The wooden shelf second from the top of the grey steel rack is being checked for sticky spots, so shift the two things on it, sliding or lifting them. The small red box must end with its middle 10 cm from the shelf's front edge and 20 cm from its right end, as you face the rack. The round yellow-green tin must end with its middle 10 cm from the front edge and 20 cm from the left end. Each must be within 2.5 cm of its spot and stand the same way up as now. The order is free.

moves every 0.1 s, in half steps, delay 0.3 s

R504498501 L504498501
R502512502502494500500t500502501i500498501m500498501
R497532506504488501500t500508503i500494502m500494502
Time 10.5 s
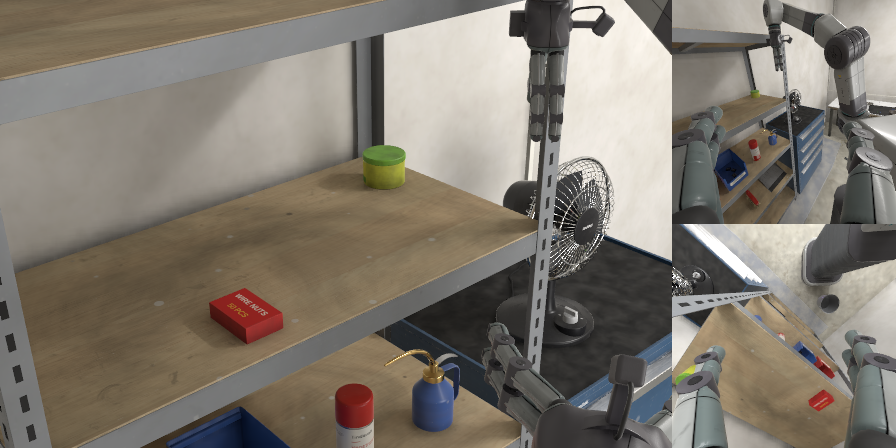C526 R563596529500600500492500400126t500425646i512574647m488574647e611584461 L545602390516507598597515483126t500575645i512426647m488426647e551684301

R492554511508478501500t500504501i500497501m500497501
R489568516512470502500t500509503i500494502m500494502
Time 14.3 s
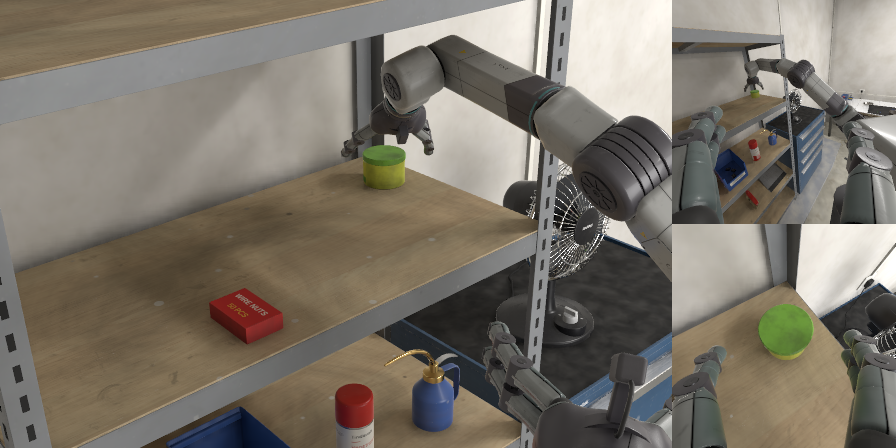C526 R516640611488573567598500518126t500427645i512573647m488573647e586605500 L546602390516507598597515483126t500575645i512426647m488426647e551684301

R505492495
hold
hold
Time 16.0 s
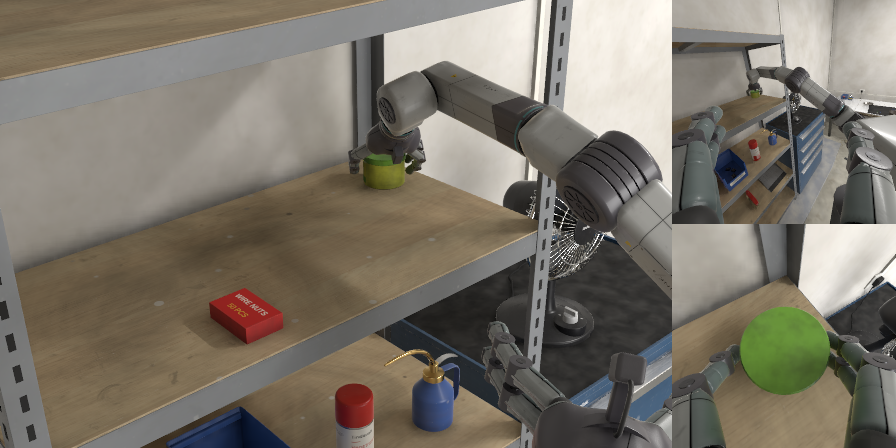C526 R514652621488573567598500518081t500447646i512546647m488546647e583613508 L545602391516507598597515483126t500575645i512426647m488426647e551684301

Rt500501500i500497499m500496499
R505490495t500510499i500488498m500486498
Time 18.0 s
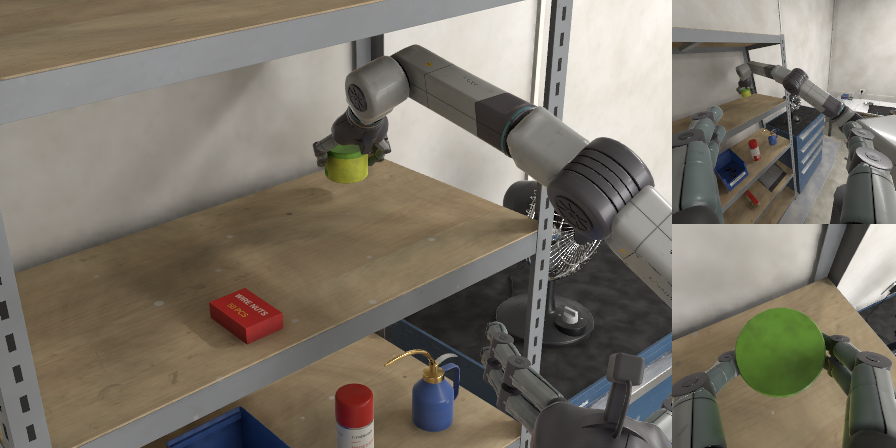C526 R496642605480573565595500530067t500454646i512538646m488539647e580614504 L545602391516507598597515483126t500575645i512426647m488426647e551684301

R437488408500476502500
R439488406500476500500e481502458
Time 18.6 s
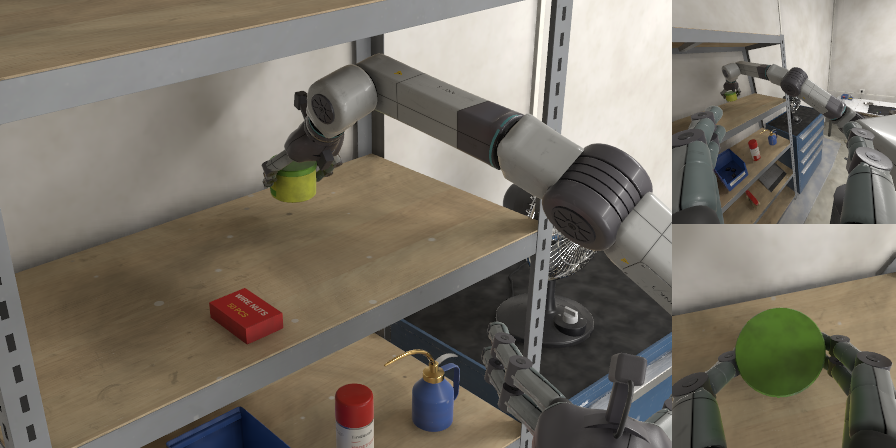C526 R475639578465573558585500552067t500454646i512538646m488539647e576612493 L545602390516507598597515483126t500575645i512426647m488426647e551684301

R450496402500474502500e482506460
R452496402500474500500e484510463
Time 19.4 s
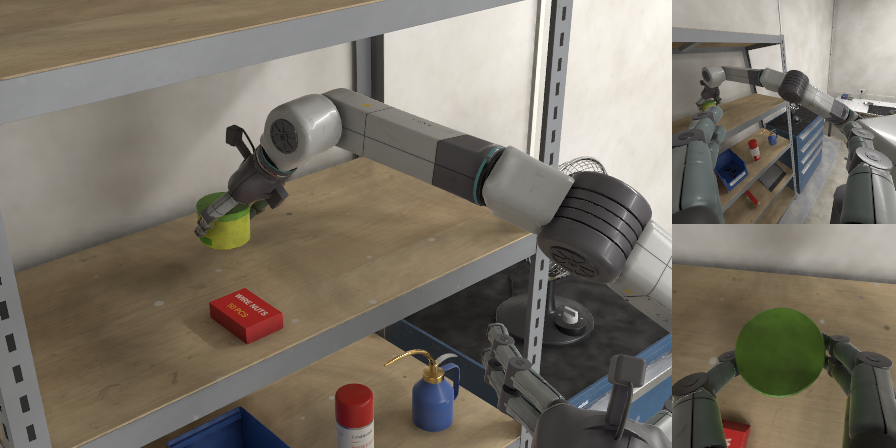C526 R453639541447573543562500578067t500454646i512538646m488539647e570612474 L545602390516507598597515483126t500575645i512426647m488426647e551684301

R465504399500480500500e485518483
R465510397500480500500
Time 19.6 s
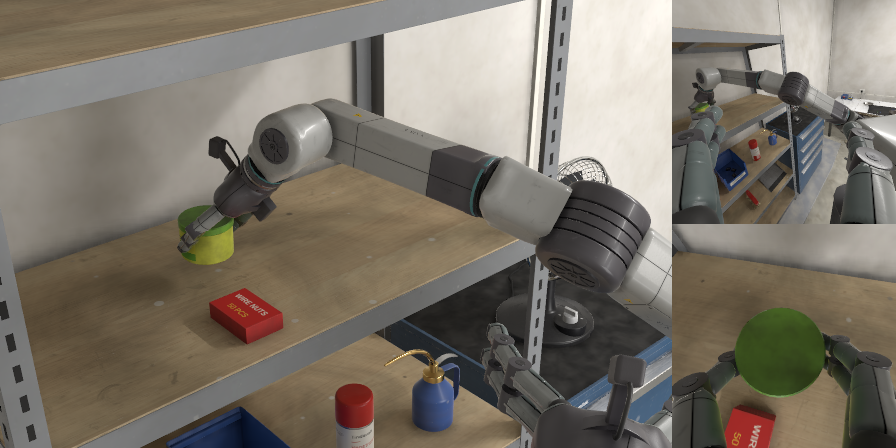C526 R447639528442573537554500584067t500454646i512538646m488539647e569613470 L545602390516507598597515483126t500575645i512426647m488426647e551684301

R469512399500482502500
R471516396500484502500
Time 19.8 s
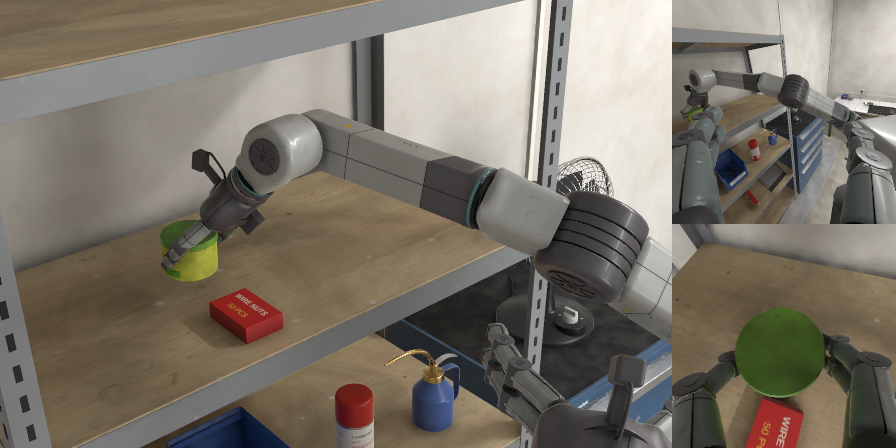C526 R442640517440573532547499588067t500454646i512538646m488539647e568615467 L545602390516507598597515483126t500575645i512426647m488426647e551684301

R477520401498486500500
R484524416
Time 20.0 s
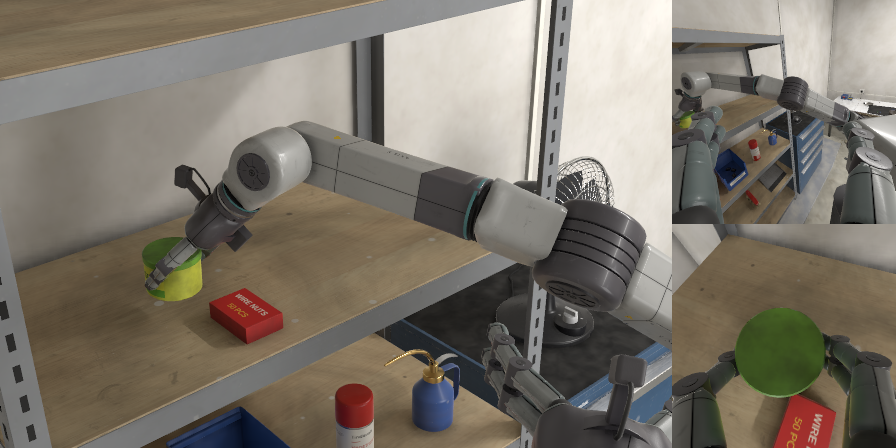C526 R438642506438573528541499591067t500454646i512538646m488539647e567616465 L545601390516507598597515483126t500575645i512426647m488426647e551684301

R492526432500496500500
R500526453
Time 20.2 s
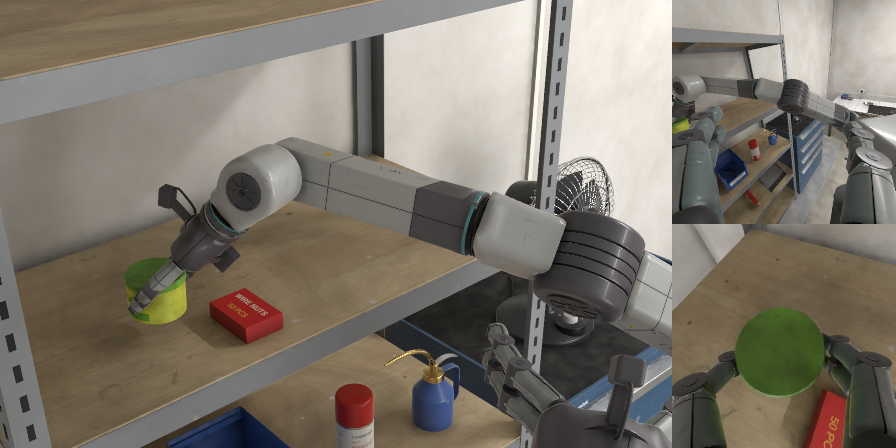C526 R435644495436573525536500593067t500454646i512538646m488539647e566618461 L545602390516507598597515483126t500575645i512426647m488426647e551684301

R505522472
R508514489
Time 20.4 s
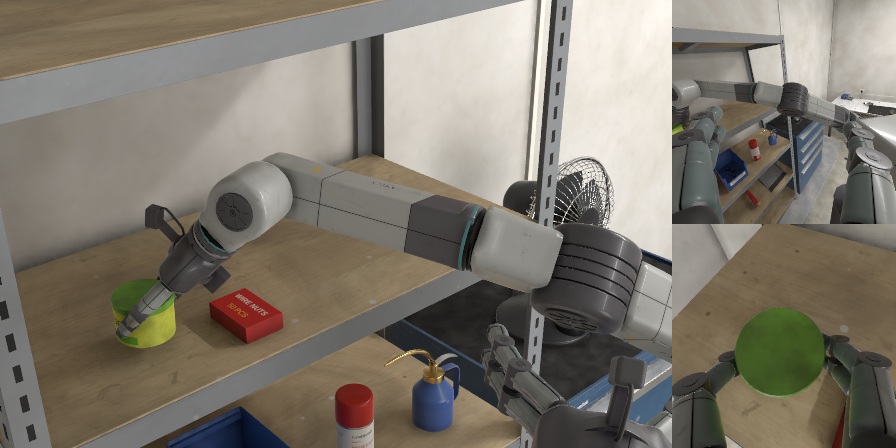C526 R433646489436574523534500594067t500454646i512538646m488539647e565620459 L545602390516507598597515483126t500575645i512426647m488426647e551684301

R509508497
R508502501
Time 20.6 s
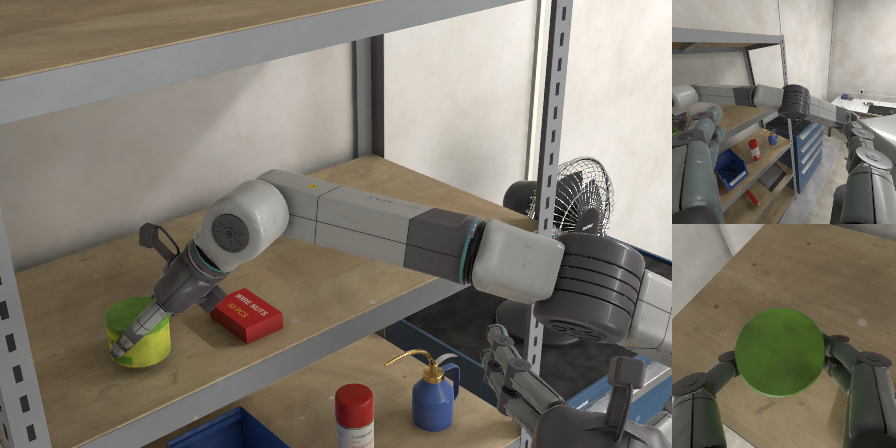C526 R432649483436573523533500594067t500454646i512538646m488539647e565621455 L545602390516507598597515483126t500575645i512426647m488426647e551684301

hold
hold
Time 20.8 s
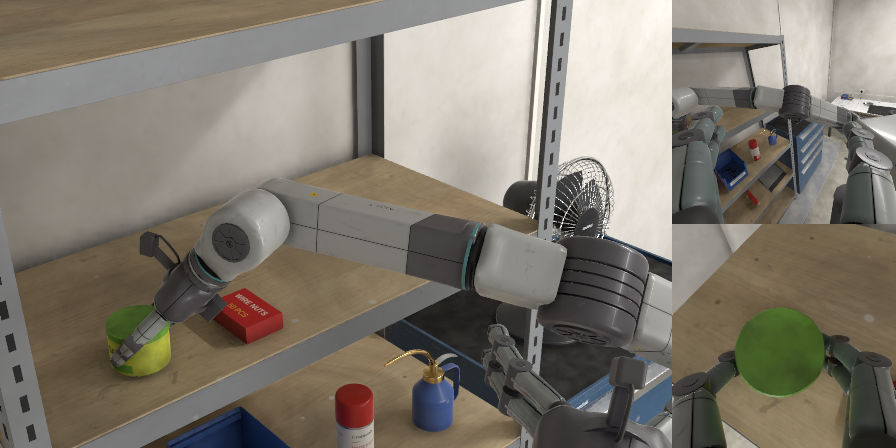C526 R433652481436573523533500594067t500454646i512538646m488539647e565621453 L545602390516507598597515483126t500575645i512426647m488426647e551684301

hold
hold
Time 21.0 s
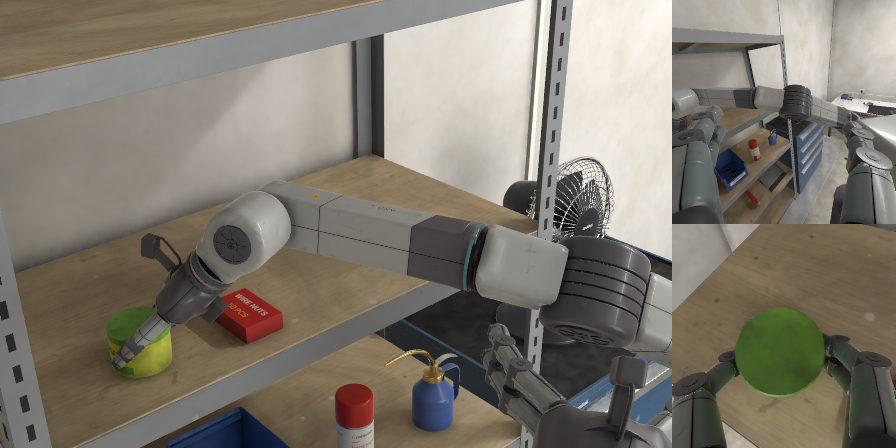C526 R433652481436573523533500594067t500454646i512538646m488539647e565621452 L545602390516507598597515483126t500575645i512426647m488426647e551684301

hold
R507498505
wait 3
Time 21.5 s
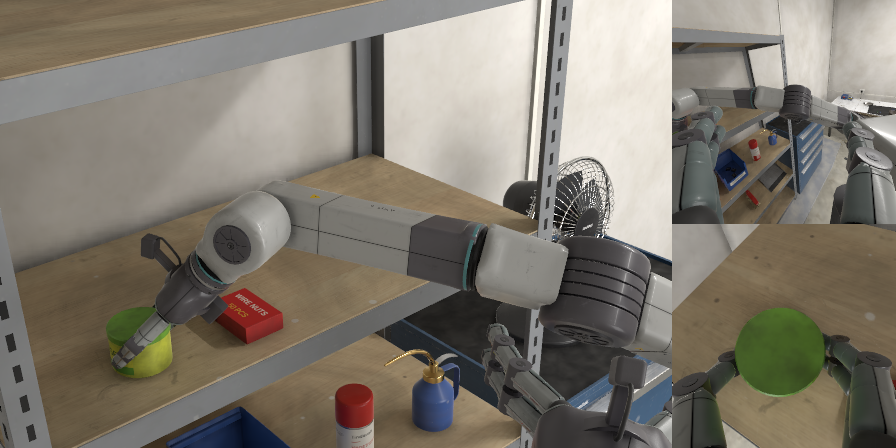C526 R433652481436573523533500594067t500454646i512538646m488539647e565621452 L545602390516507598597515483126t500575645i512426647m488426647e551684301

R506498503
Re497498520
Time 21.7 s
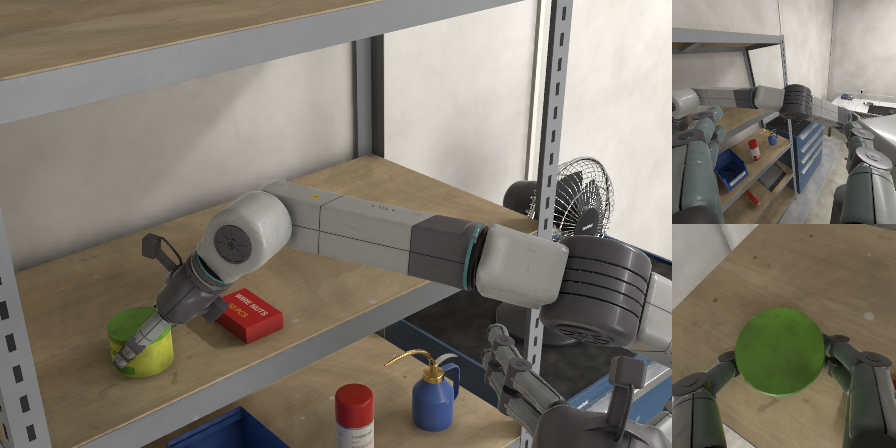C526 R433652481436573523533500594067t500454646i512538646m488539647e566620452 L545602390516507598597515483126t500575645i512426647m488426647e551684301

Re499494530
Re498494534
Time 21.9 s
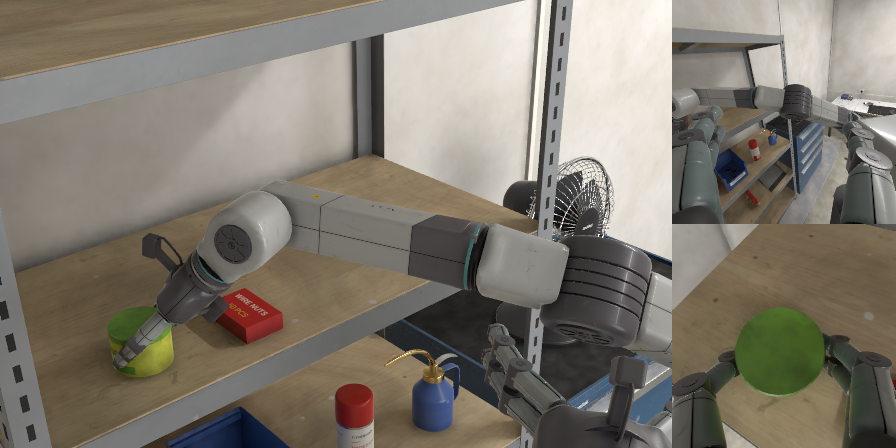C526 R433652481436573523533500594067t500454646i512538646m488539647e566620452 L545602390516507598597515483126t500575645i512426647m488426647e551684301

Rt500522497i500482497m500482497e497498532
Rt500509499i500492499m500493499
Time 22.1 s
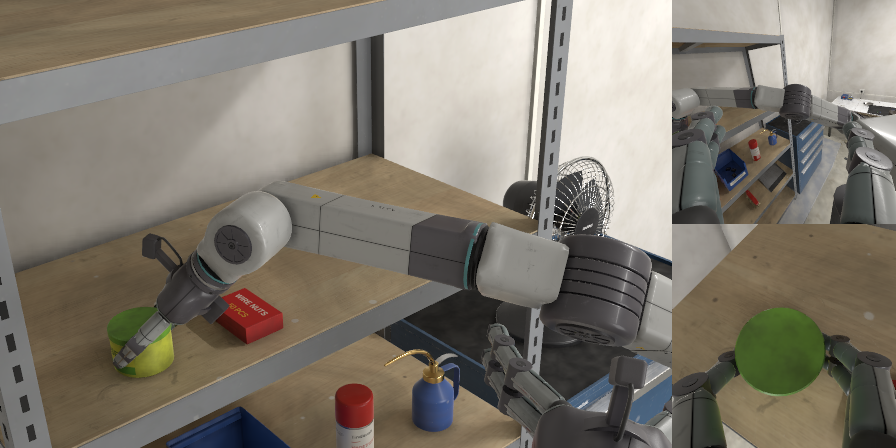C526 R433652481436573523533500594067t500454645i512538647m488539647e566620453 L545602390516507598597515483126t500575645i512426647m488426647e551684301

R504498503t500499500i500501500m500501500
Rt500499500
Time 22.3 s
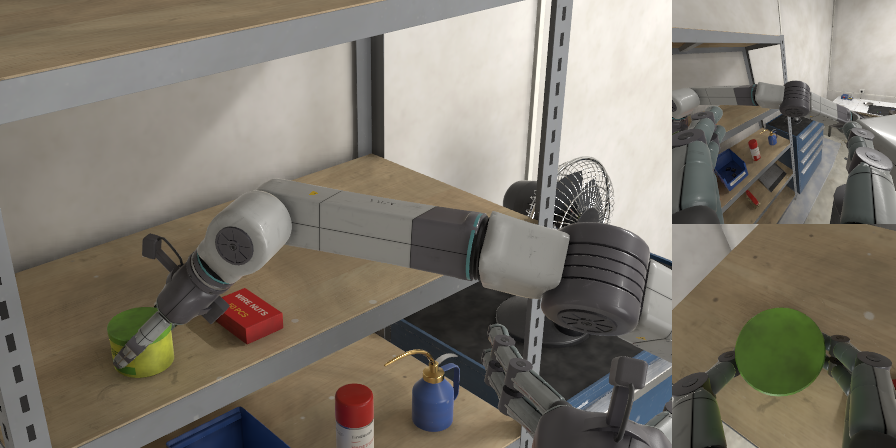C526 R433652481436573523533500594067t500454645i512538647m488539647e566618456 L545602390516507598597515483126t500575645i512426647m488426647e551684301

Rt500499500i500502500m500502500
Rt500499500i500502500m500502500
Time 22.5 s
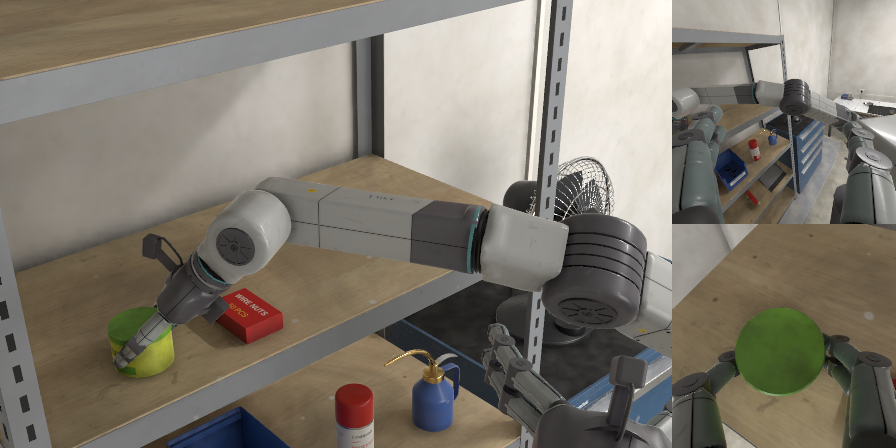C526 R433652482436573523533500594068t500453645i512538647m488539647e566617458 L545602390516507598597515483126t500575645i512426647m488426647e551684301

R506498503t500496500i500505500m500505500
R512490500t500490500i500514500m500513500
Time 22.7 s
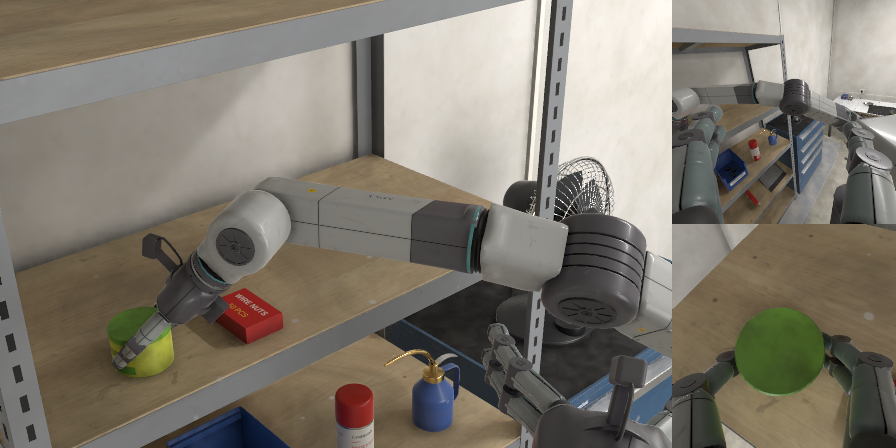C526 R433652482436573523533500594072t500451645i512540647m488541647e566618458 L545602390516507598597515483126t500575645i512426647m488426647e551684301

R523478498t500485500i500518500m500517500
R541462499498504500500t500486501i500519500m500518500
R559452502497510495500t500490500
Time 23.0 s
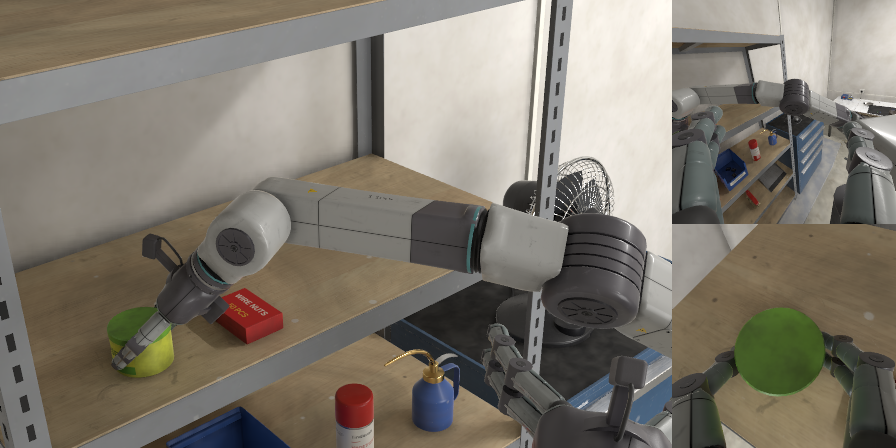C526 R433652482436573523533500594076t500449645i512542647m488543647e566618458 L545602390516507598597515483126t500575645i512426647m488426647e551684301

R572452506495520491500t500497500
R575462515492526486500e525478486
